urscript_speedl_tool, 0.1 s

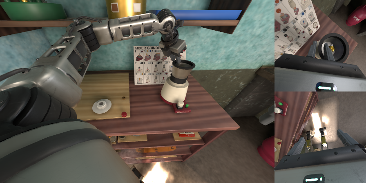R 332 179 72, 0 100 0, 75 0 -66, 110. L 206 197 478, 51 80 33, 54 0 -84, 25. Head 42 42. Camera 436, 0 66 75, 100 0 0

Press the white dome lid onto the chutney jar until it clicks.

speedl(in_tool([0.000, 0.000, 0.000, 0.00, 0.00, 0.00]), a=5) # right
rq_move(0) # right
speedl(in_tool([0.025, 0.000, -0.036, 0.00, 0.00, 0.00]), a=5) # left
rq_move(198) # left
set_head([0.00, 0.00])
